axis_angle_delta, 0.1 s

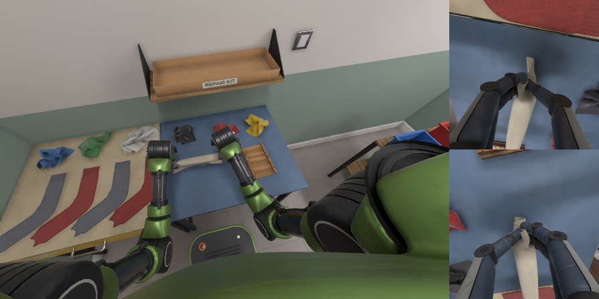R 511 -99 869, -6 0 -100, -100 3 6, 0, tips 0 -8 144, 12 2 146, -12 6 147. L 512 145 869, -7 0 -100, 99 7 -7, 0, tips 0 6 145, 12 -3 146, -12 -7 147. Base. Camera 101 -16 1604, 51 -12 -85, -23 -97 0

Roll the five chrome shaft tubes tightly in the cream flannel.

right position: 1.5 0.0 -1.3; rotation: -0.04 1.00 0.00 1.8; thumb: 0.0 2.4 -1.4; index: 0.0 -1.9 -1.0; middle: 0.0 -1.9 -1.0
left position: 1.6 0.0 -1.3; rotation: 0.11 0.99 0.00 1.8; thumb: 0.0 -2.4 -1.5; index: 0.0 1.8 -1.0; middle: 0.0 2.1 -1.1
base: 0.0 0.0 0.0
